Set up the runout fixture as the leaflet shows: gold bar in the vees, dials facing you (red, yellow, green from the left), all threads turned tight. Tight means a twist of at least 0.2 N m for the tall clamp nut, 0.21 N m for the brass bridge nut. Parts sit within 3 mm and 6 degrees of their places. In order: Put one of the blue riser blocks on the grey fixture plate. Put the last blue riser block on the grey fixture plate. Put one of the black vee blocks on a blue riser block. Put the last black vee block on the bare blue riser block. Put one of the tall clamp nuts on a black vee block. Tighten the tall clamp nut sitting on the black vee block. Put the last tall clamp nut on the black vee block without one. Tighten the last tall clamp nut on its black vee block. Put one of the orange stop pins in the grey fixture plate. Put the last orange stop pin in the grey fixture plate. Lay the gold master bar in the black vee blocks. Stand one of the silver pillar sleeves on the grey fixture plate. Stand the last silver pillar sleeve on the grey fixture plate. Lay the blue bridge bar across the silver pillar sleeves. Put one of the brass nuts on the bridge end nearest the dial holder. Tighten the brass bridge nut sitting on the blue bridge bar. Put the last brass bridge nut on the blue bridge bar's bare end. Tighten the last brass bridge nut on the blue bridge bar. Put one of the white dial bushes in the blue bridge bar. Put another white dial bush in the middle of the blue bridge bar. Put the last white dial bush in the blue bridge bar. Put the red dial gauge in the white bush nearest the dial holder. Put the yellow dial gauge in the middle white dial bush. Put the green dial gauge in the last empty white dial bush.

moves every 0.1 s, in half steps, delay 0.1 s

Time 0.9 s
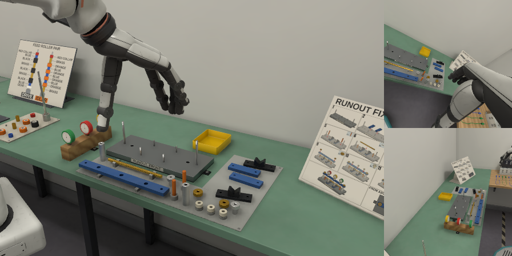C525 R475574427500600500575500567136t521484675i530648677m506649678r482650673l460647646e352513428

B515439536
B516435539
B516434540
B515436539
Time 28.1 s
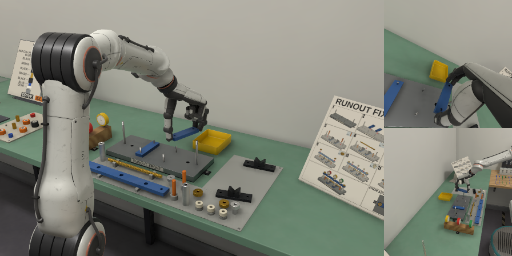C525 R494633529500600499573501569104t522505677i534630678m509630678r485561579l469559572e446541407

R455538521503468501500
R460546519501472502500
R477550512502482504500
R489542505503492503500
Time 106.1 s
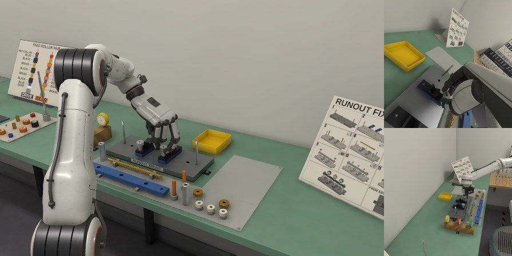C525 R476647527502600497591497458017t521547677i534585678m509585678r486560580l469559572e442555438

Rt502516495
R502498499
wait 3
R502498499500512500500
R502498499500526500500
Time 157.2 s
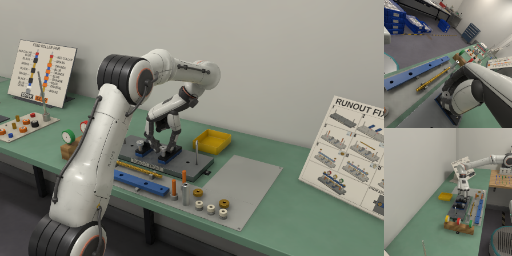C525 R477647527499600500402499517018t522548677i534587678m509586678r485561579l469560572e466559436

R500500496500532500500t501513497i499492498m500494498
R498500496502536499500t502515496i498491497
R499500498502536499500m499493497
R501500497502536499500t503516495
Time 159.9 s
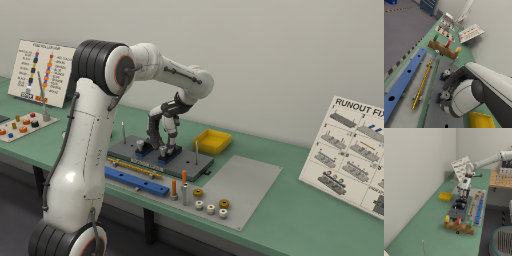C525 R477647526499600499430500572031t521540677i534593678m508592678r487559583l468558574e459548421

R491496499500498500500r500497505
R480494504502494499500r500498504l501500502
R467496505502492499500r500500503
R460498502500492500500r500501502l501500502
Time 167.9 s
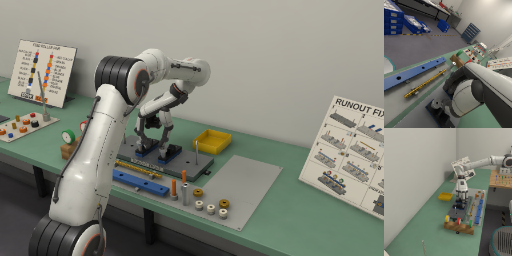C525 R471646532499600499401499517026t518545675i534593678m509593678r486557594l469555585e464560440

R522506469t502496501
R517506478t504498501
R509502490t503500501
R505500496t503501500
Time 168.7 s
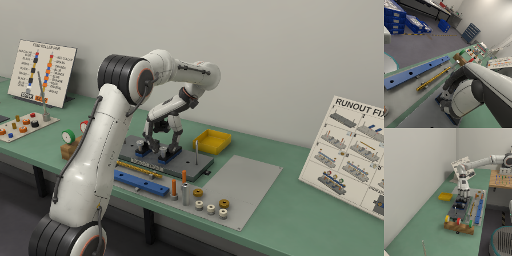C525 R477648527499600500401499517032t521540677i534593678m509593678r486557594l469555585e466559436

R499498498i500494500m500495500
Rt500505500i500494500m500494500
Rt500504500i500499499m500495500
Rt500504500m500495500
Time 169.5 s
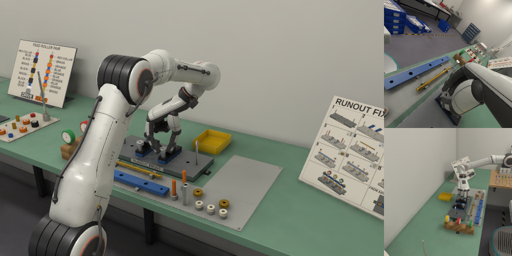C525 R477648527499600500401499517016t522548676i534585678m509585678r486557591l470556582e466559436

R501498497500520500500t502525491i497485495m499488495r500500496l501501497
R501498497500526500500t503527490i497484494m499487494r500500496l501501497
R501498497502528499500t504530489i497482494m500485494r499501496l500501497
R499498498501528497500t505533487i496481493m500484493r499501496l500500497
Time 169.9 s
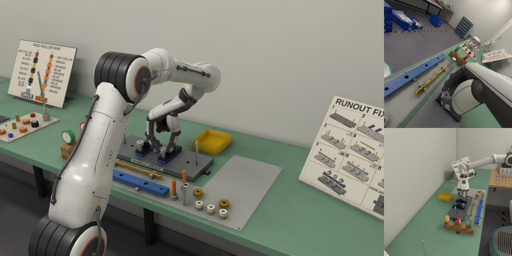C525 R477648526499600499405499532015t520548676i535585678m508585677r486557586l470557578e466557434

R499498498501526497500t506535486i495480493m499483492r500501496l500501497
R501498497502526499500m499483492r500501496l500501497
R501498497502528499500l500501497
R501498497502528499500i496479492r499502498
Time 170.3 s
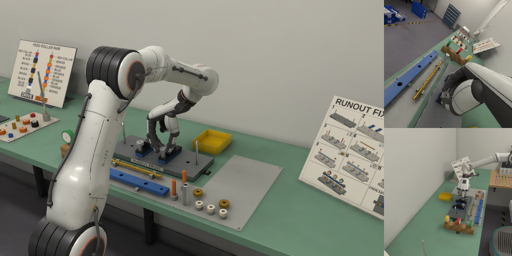C525 R477648526499600499414500551015t520548676i534585679m508584677r486558581l469559574e463553428

R500498496502526499500
R500498496502526499500
R499498498501526497500t505530489i496483494m499486494r500502499
R499498498501518497500t502513496i498493498m500494498r500501500
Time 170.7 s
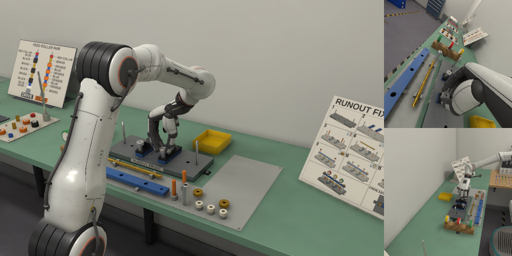C525 R477648526499600499427500568015t520548676i534585679m509584677r486560580l469559572e460549423

Rt500499500i500501500m500501500r500499500
R501498497i500501500
Rt500499500i500502500m500502500
Rt500499500i500502500m500502500
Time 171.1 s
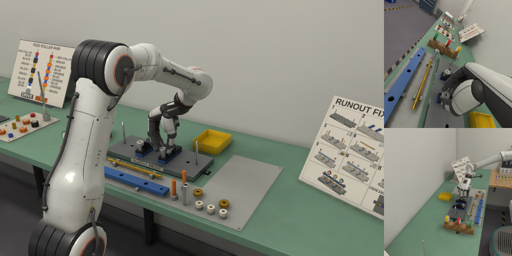C525 R477648526499600499431500572020t520546676i535587679m509586678r486559580l469559572e459548420

Rt500496500i500504500m500504500r500500501l500500501
Rt501494500i499507499m500507500r500499503l500499504
Rt501496500i499505499m500508500r500498508l500498504
Rt501498500i499501499m500504500r500499506l501497508
Ri500499500m500499500r500499504l501500505
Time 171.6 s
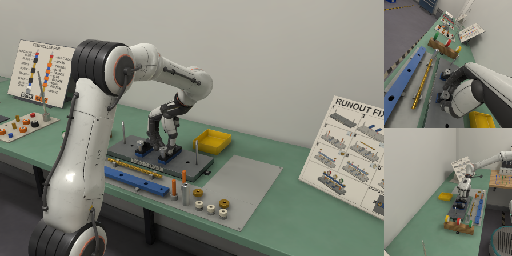C525 R477648526500600499431500572032t520541677i534594678m509593678r486558584l469558576e459548420

R499498498500488500500r500500503l501500504
R499498498500474500500r500500503l501500502
R500498500500468500500r500500503l500500502
R499498498499468503500r500500503l500500502
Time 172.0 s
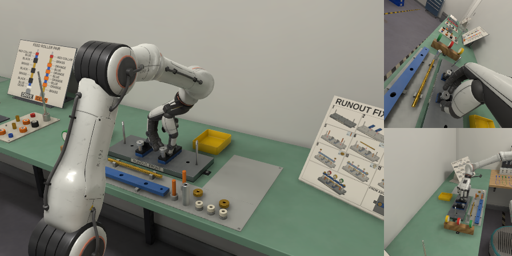C525 R477648526500600500424500565031t521540676i534593678m509593678r486557589l470556582e460549423

R501498497499468503500r500500503
R502500499500468500500l501499501
R500500500500466500500l501499501
R499500498498468501500r500500501
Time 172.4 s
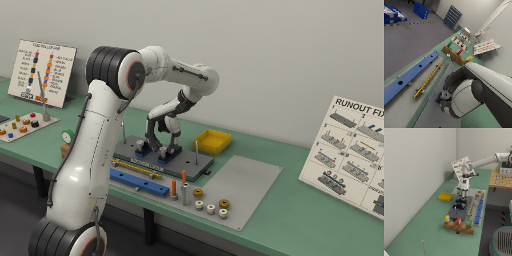C525 R477648526500600500410500544031t521540676i534593678m509593678r486557593l469556584e463553429

R499498498498468501500
R500498500498470501500
R500498500498480501500
R501500497498492501500
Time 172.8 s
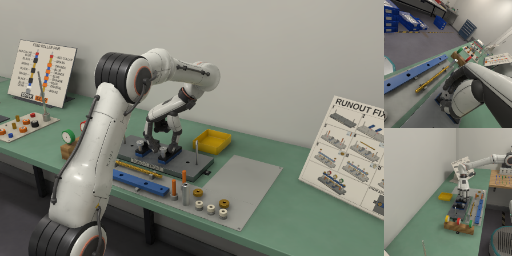C525 R477648527499600500402499521031t521540676i534593678m509593678r486557594l470555585e466558435

R501498497
Rt500501500i500498500m500499500
Rt500505500i500495500m500496500
Ri500495500
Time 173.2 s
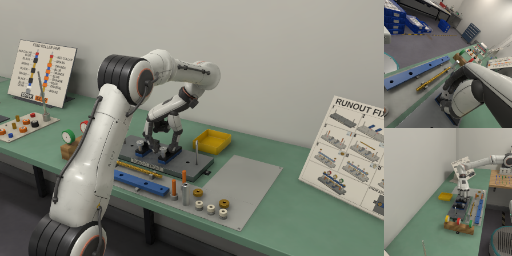C525 R477648527499600499401499517031t521540676i534592678m509592678r486557594l470555585e466559437

Rt500504500i500495500m500496500
Rt500504500i500498500m500496500
Rt500504500i499500500m500496500
Rt500499500m500495500
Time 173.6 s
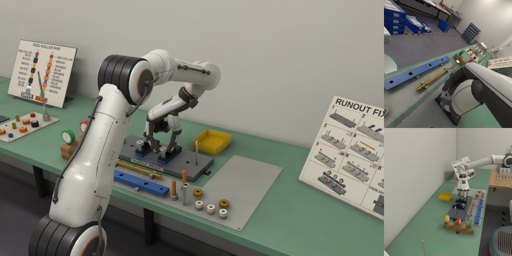C525 R477648527499600499402499517021t521546677i534588678m509587678r486557594l470555585e466559437

Rt501510497i499493498m500496498r500500499l500500499
Rt502522493i499487496m500491495r500500496l500500496
Rt503526491i498485495m500489494l501500496
Ri498487496r500500496l501501496
R501498497500508500500i498487496r500500496l501501496
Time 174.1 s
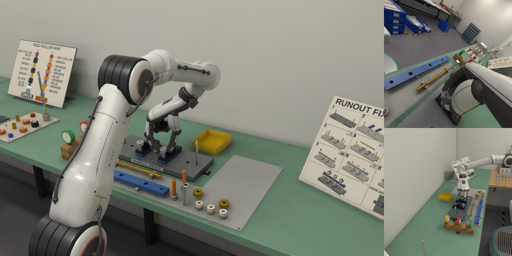C525 R477648527499600499402499517016t521548676i534586678m509585677r486557590l470556581e466559437

R500498496500520500500r500500496
R500498496502526499500t503526491i497486495m499488495r500501496l500501497
R498498496502528499500t504529489i497484495m499486494r500501496l500501497
R498498496502528499500t506533487i496483494m499485493r499501496l500501497
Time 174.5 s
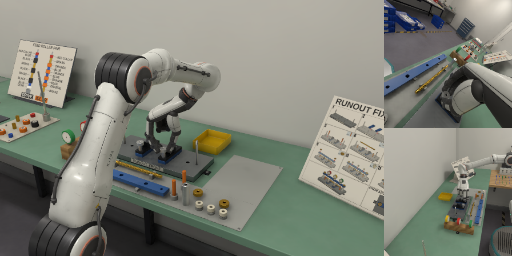C525 R477648527499600499404499529016t520548676i534586678m509585677r486557586l470557577e465557434

R501498497500528500500t506535486i496482494m499484493r499501497l500501497
R499498498500528500500t507534486r499501497
R499498498502528499500i496482493r500502498l500501498
R498498496502528499500t507532487m500486493l500501499
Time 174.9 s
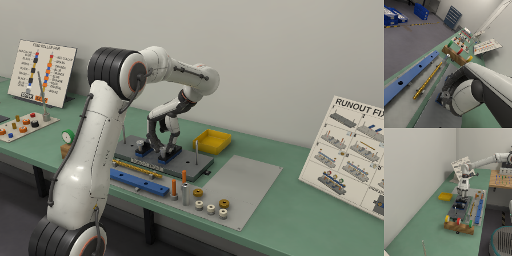C525 R477648526499600498413500549014t519549676i534586678m508584677r486558581l469558573e463553428

R498498496501526497500m500487494r500502499
R498498496501526497500t508534486m500486493r499502499
R498498496502526499500t507529489i497484494m500488494
R499498498502518499500t503512496i499493498m500495498r500499500
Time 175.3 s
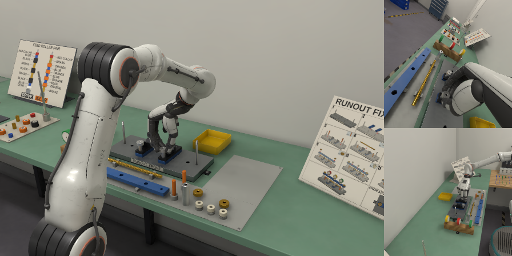C525 R477648526499600499425500566015t519549676i534586678m509584677r486560579l469559572e460549423

Rt499500500i500501500m499500500
Rt500499500m500501500
Rt500499500i499502500m500502500
Rt501499500i499502500m500502500
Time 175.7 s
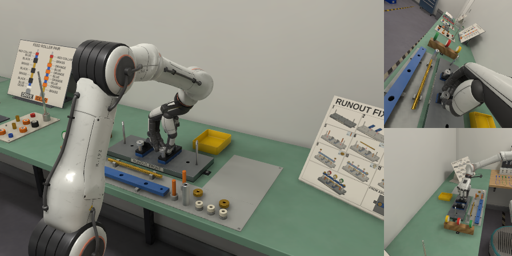C525 R477648526499600499430500572018t519547676i535587678m508585677r486559580l469559572e459548421

Rt501496500i500504500m500505500r500500501l500500501
Rt502494500i500505500m500507501r500499503l500499502
Ri500503500m501508501r500498508l501497507
Rm501503501r500499506l501498504
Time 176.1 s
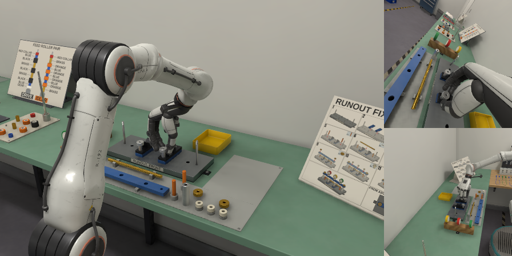C525 R477648526499600499430500572029t520541676i534593678m508592677r486559582l468559574e459548421

Rt501500501r500499504l501498507
R499498498500490500500m500498500r500500503l501499506
R499498498500476500500
R501498497500468500500r500500503
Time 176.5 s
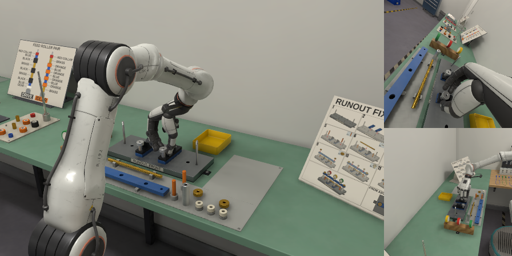C525 R477648526500600499426500568031t521540677i534593678m509593678r486557589l470556583e459548421

R501498497500466500500r500500503l500500501
R502498499500468500500r500500503
R500498500498468501500r500500503
R499498498498468501500
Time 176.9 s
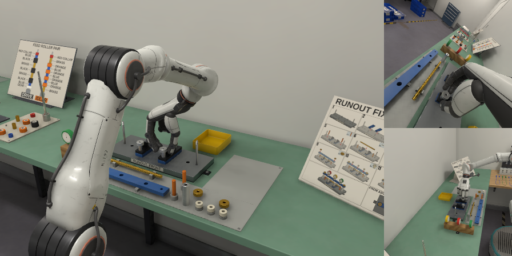C525 R477648526500600500413500550031t521541677i534593678m509592678r486557592l469556584e463552427

R499500498498468501500
R500500500498468501500
R500500500498468501500
R502498499498478501500
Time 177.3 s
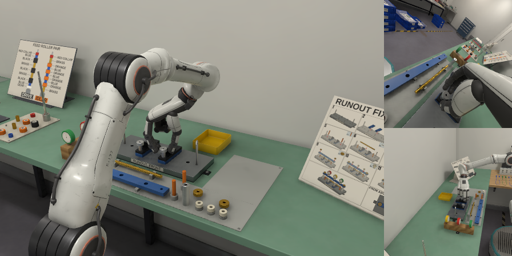C525 R477648527500600500403500523031t521541677i534593678m509592678r486557594l469556584e465557434

hold
hold
Rt500503500i499498500m500499500
Rt500506500i499494500m500495500
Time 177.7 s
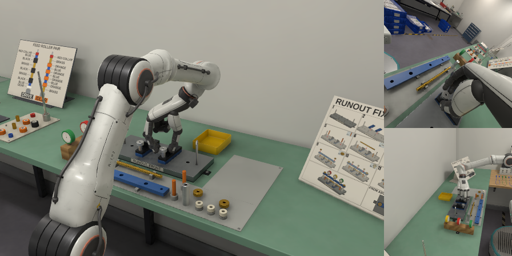C525 R477648527500600499401500517030t521541677i534593678m509592678r486557594l469556584e466559437

Rt500506500
Rt500506500i500494500m500495500
Rt500506500i500499500m500495500
Rt500505498i500497499m500498499
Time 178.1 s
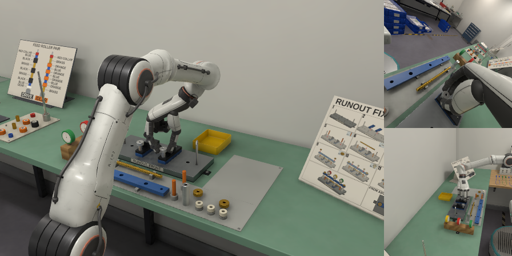C525 R477648527499600499401500517020t521546677i534588679m509588678r486557594l469556584e466559437

Rt502518493i499490496m499493496r500500497l501500498
Rt503527490i498485495m499488494r500500496l501501496
Rr500500496
R498498496500510500500r500500496l501501496
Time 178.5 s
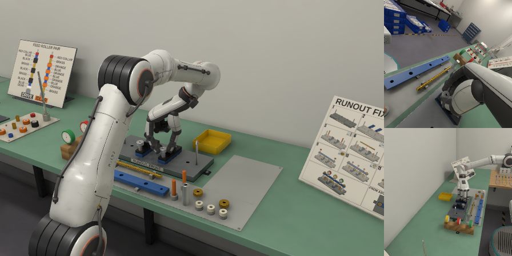C525 R477648527500600499401500517016t521549676i534587678m509586677r486557591l470556581e466559437

R498498496500520500500m500490496r500500496l501501497
R498498496502526499500t504528489i497485495m500489495r500500496l501501497
R498498496502528499500t505532487i496484494m499487494r499501496l500501497
R498496496502528499500t507535486i496482494m499485494r499501496l500501497
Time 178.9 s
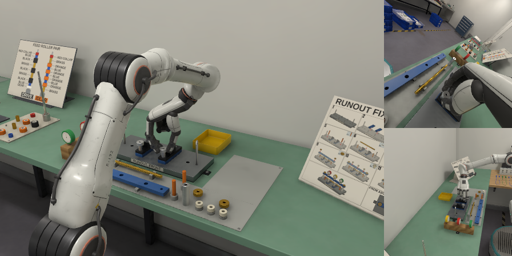C525 R477648526500600499405500532015t519549676i534586678m509585677r486557586l470558577e465556434

R499496498502528499500r500501496l500501497
R499498498502528499500r500501497l500501497
R499498498502528499500t507533487m500487494r500501497
R499498498502528499500r499502498
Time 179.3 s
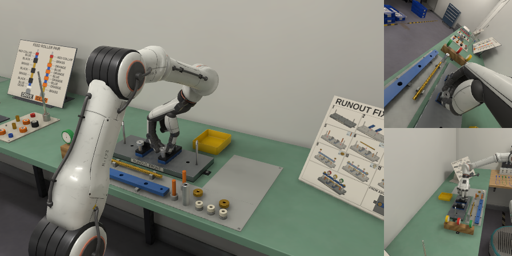C525 R477648526500600499413500549015t519549676i534586678m508584677r486558582l469559573e463552428

R499498498502526499500i496482493
R499498498502528499500r499502499
R499498498502528499500t507528489i497485494m500490495r500502499l500500499
R499496498502518499500t507525491i497487495m500491496
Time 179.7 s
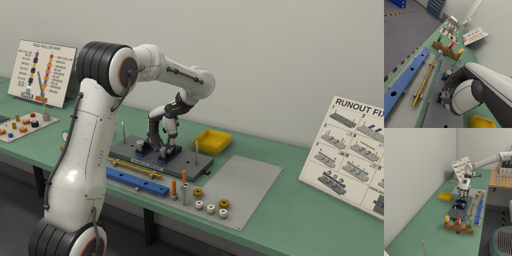C525 R477648526499600499425500566015t519549676i534586678m508584677r485560580l469559572e460549423

Rt508528490i497485495m500490496
Rt508532488i496483494m500488495
Rt509535485i496481493m500486493
Rt507530488i496484494m500488494
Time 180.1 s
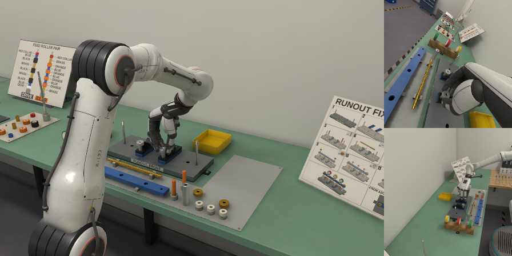C525 R477648526499600499430500572015t519549676i534586678m509585677r486561579l469559572e459548421

Rt503513496i499493498m500495498
Rt500499500i500501500m499500500
Rt500499500m500501500
R499498498t500499500i500502500m500502500
Rt500499500i500502500m500503500
Rt500496500i500504500m500505500r500500501l500500501
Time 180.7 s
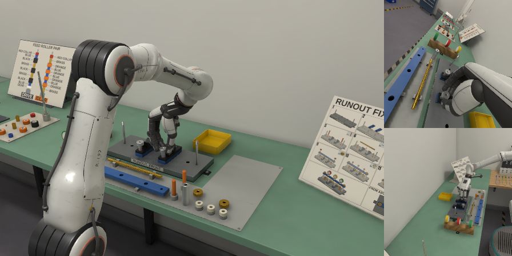C525 R477648526499600499430500572020t519546676i535588678m508586677r486561579l469559572e459548421

Rt501494500i499505500m500507501r500499502l500499502
Rt502495500i499502500r500497509l501497507
Rt502498500m500502501r500498506l502496507
Rr500498509l501498507
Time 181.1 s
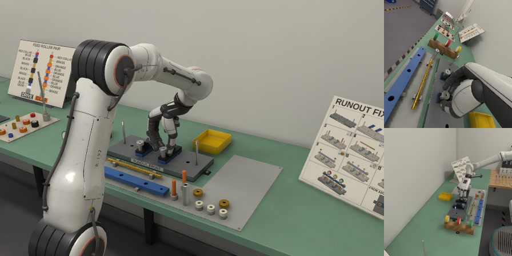C525 R477648526499600499430500572031t520541676i534593678m508593678r486560583l468558575e459548421

R499498498500494500500r500498507l501500505
R499498498500484500500r500498505l500501504
R501498497500476500500r500500502l501500503
R501498497500470500500
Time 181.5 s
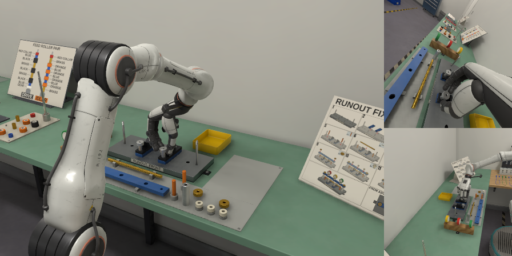C525 R477648526500600499426500568031t521540676i534592678m508593678r486557593l469556583e460548422

R500498500500468500500r500500501
R500498500498466501500
R499498498498464501500
R499500498498466501500
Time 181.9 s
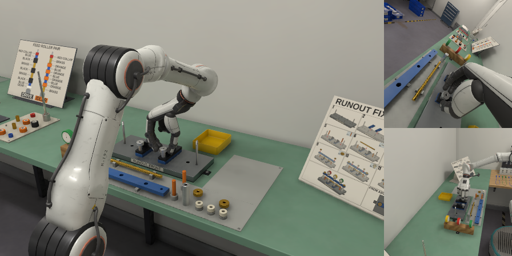C525 R477648526500600500412500548031t521541676i534592678m508593678r486557594l470555585e463552428

R500500500498468501500
R502500499498472501500
R502498499498478501500
R499498498498484501500
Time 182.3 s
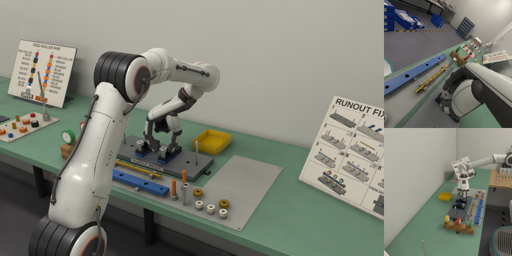C525 R477648527500600500403500525031t521541676i534592678m508593678r486557594l470555585e465557434

R499500498500490500500
hold
hold
Rt500501500i500499500m501498500
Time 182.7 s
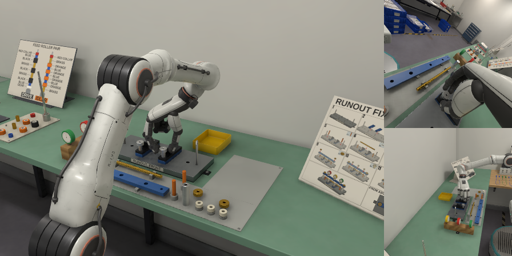C525 R477648527500600500401500517031t521541676i534592678m508593678r486557594l470555585e466559436

Rt500504500i500495500m501495500
Rm500495500
Rt500504500i500495500m500494500
Rt500503500i500499500m500494500
Rt500503501m500499500
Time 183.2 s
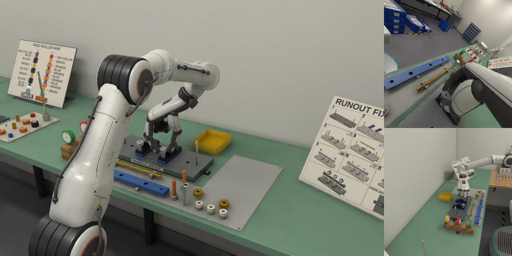C525 R477648527500600499401500517022t521545676i534588678m509588678r486557594l470555585e466559437

Rt500502499i499497499m500497498
R501498497t501516495i498490497m499491496r500501497l500500498
Rt503528489i497484495m499484493r500500496l501500496
Rt504533487i497482494m499482492r500500496
Rt503525491i498486495m499487494r500500496l501501496
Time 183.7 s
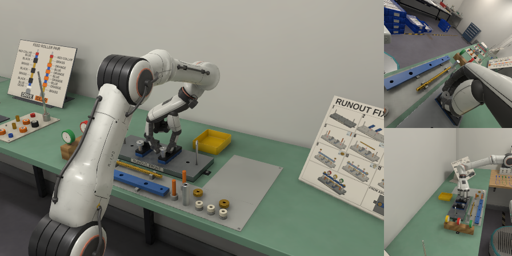C525 R477648527500600499401500517017t521548676i533586678m509585678r486557591l470556582e466559437

R501496497500510500500t503522493i498487496m499488495r500500496l501501496
R501496497500522500500r500500496
R500496496500526500500t503524491i497486495r500501496l500501497
R500496496500528500500t504528489i497484494m500487494r499501496l500501497
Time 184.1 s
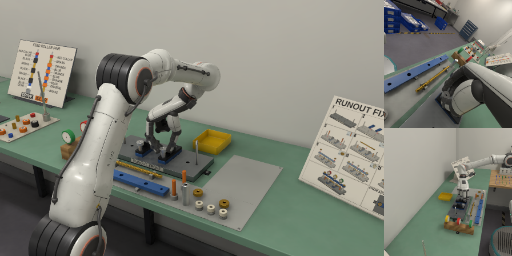C525 R477648527499600499403500525015t521548676i534586678m508584677r486557586l471557578e466557435

R499496498502528499500t506531488i497483494m500485493r499501496l500501497
R499496498502528499500t507532487i496482493m500484492r499501497l500501497
R499496498502528499500t508532487i496483494m500484493r500502498l500501498
R501496497502528499500l500501498
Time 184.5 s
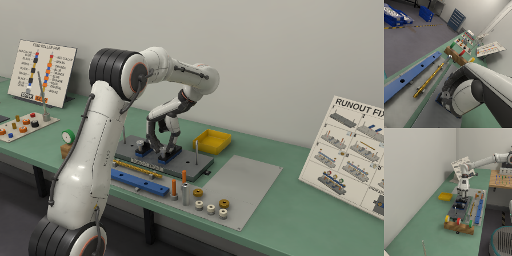C525 R477648526499600498410500544015t518549675i535585678m508584677r486558581l470558574e464554430

R501496497502528499500r500502499l500501499
R498496496502528499500
R498496496502528499500t509532487i496482493r499502499
R499496498502528499500
